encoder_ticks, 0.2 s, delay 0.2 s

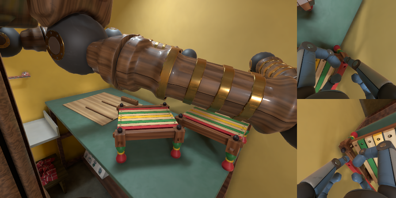R joints 85 79 -85 98 69 -69 -79, 717 -650 213, 49 -7 -87, -2 100 -9, 15, tips 0 0 178, 34 0 132, 0 34 132, -34 0 132. L joints -19 95 -106 61 72 -71 -33, 758 -347 209, 49 -5 -87, 44 88 20, 16, tips 0 1 179, 34 0 132, 0 -34 132, -34 0 132. Torso joints 309. Base. Camera -127 -552 517, 80 47 -37, 52 -85 3
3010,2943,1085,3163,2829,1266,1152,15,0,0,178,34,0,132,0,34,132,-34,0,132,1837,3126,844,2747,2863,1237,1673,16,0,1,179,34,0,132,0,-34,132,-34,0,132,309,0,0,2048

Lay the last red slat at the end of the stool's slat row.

3016,2916,1067,3133,2790,1282,1170,0,0,10,172,34,0,132,0,34,132,-35,0,132,1782,3076,848,2636,2844,1301,1589,0,0,-9,173,34,0,133,0,-35,132,-34,0,132,309,0,0,2048
